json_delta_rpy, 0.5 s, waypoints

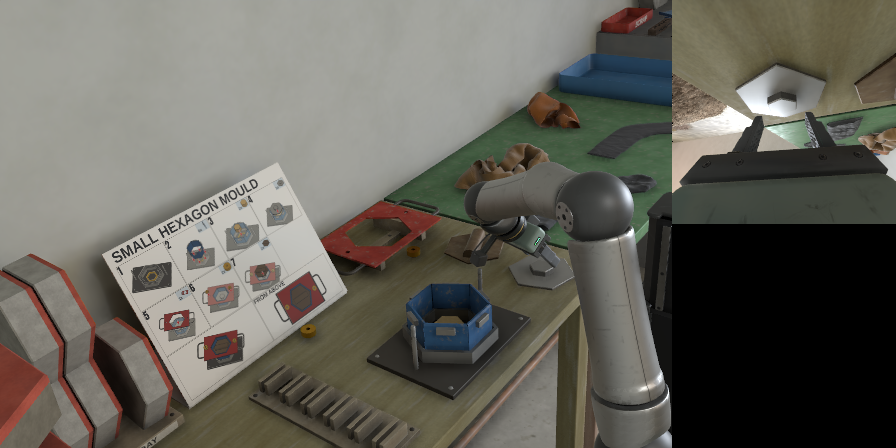R -318 -342 846, -62 17 -76, -26 -97 0, 60. Base. Camera 895 287 1660, -63 -62 -46, -65 75 -11

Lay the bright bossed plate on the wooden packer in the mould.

{"arm": {"position": {"x": -0.9, "y": 2.0, "z": -24.0}, "rotation": {"roll": -0.5, "pitch": 0.0, "yaw": 0.6}}}
